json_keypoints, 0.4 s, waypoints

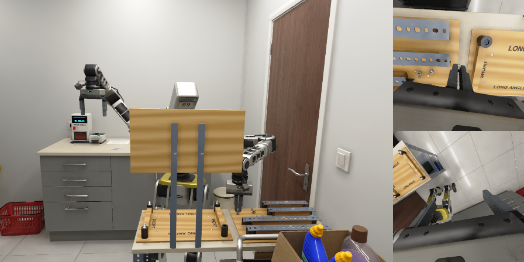R 344 -360 478, 0 0 -100, 0 -100 0, 110. L 409 379 97, 0 0 -100, 11 -99 0, 6. Base. Camera 1503 411 631, -96 -20 -17, -21 98 3
{"right": {"points": [343.9, -359.6, 598.2, 343.8, -294.6, 478.2, 343.9, -424.6, 478.2]}, "left": {"points": [409.4, 379.1, 217.4, 410.3, 366.4, 97.4, 407.5, 392.4, 97.5]}, "base": [0.0, 0.0, 0.000]}

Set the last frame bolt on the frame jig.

{"right": {"points": [343.6, -359.6, 598.5, 343.5, -294.6, 478.5, 343.6, -424.6, 478.5]}, "left": {"points": [476.1, 335.0, 204.3, 477.6, 324.2, 84.3, 474.5, 344.3, 84.2]}, "base": [-0.1, 0.0, 0.000]}
